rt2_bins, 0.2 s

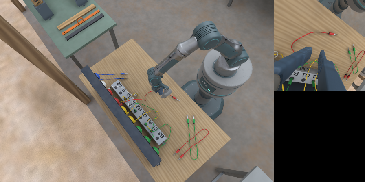R 513 -160 151, -8 21 -97, -16 96 22, 23. Base. Camera 836 157 1382, -15 -33 -93, -78 61 -9

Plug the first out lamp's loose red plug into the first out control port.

0 121 133 125 137 144 105 190 128 128 128
